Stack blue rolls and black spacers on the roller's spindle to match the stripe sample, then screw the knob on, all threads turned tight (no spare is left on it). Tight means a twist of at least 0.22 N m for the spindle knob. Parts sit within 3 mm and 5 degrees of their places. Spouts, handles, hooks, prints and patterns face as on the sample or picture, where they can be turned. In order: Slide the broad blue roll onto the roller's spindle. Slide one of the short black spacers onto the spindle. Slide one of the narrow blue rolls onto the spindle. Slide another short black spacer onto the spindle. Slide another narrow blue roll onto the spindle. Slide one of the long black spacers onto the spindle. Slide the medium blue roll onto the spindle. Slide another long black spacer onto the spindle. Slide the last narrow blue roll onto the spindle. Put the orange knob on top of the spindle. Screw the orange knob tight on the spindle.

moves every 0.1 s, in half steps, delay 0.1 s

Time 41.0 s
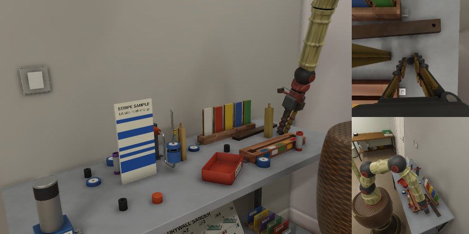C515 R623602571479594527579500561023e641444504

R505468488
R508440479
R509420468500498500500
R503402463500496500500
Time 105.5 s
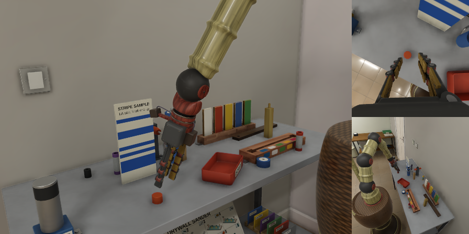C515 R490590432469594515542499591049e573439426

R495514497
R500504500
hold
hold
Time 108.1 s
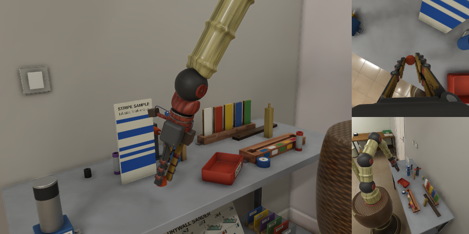C515 R489586434468594515542500591030e575436427

R518406553499510498500
R514408560499512498500
R514412567502514499500
R511414570502514499500
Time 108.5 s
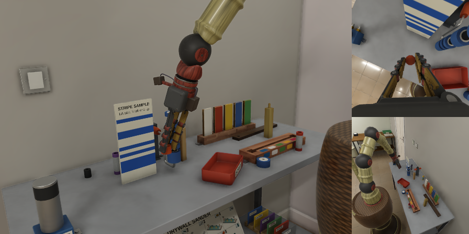C515 R493563447469594516549501587030e590422433

R510418574500514500500
R509422579500514500500
R508426581502516499500
R508440579502516499500
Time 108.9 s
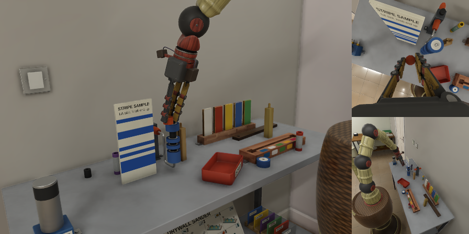C515 R495548461471594519557501582030e596418437

R508454573502514499500
R509476562502512499500
R509496550502510499500
R508508533
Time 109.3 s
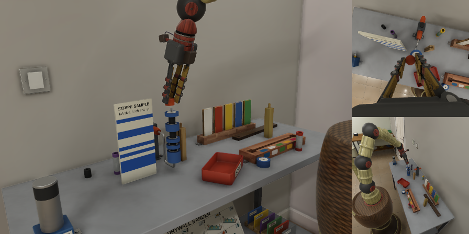C515 R496539477474594522565500576030e600416441

R505508517500502500500
R506504506
R504498501501502502500
R504496499
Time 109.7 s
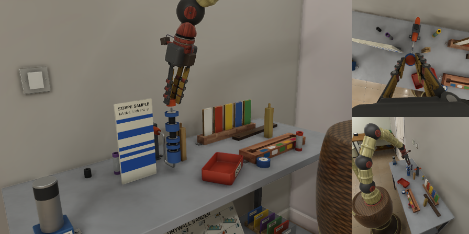C515 R497541482475594523567500574030e598417443

hold
hold
R502498499
R502500499
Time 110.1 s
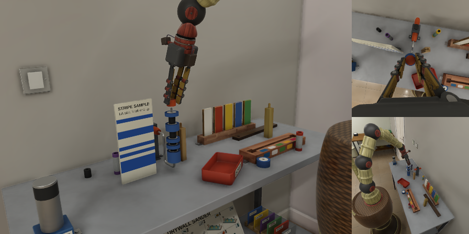C515 R497541482474594523567500574030e598417443

R504504499
R504508501
R504508501
R504508499
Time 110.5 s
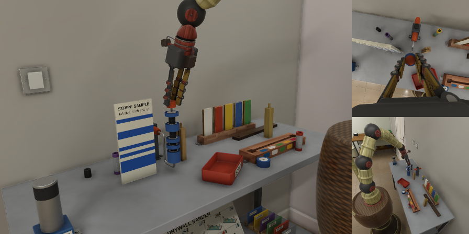C515 R497543482474594523567500574030e597417443

R504506499
R502506499
R502506499
R504504499
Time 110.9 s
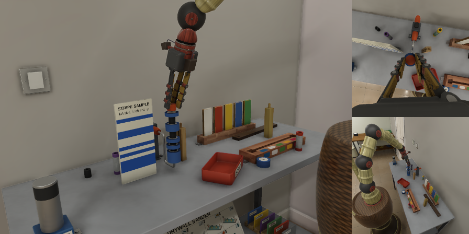C515 R497545482474594523568500574030e597418444

R502496499
hold
hold
hold
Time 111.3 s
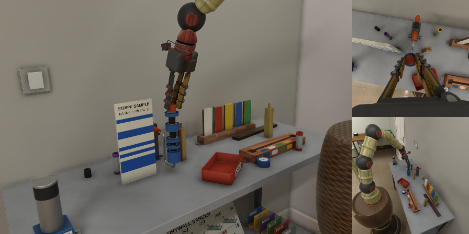C515 R497546482474594523568500574030e596418444

hold
hold
R502496499500498500512
hold
R502496499500500500500
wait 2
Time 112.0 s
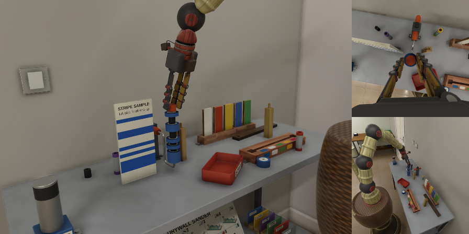C515 R496546482475594523567500574043e596418444

hold
R504496501499498498500
R504498501494496494500
R502500501488492487500
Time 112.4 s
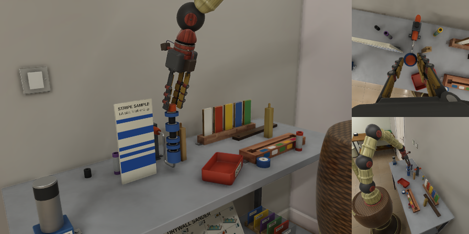C515 R497546482476595521566500575042e595418444

R501500502484488482500
R499500502483486480500
R501500502483486478500
R502498501483486480500
